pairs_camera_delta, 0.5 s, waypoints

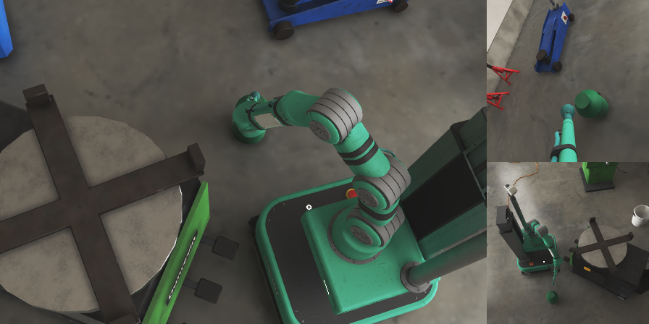R 38 -218 1970, 6 -31 95, 56 80 23, 40. Camera 2210, 10 -35 -93

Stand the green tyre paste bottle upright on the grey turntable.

position x=+10 y=-11 z=+113 rotation rx=-6.3 ry=-0.5 rz=+9.6
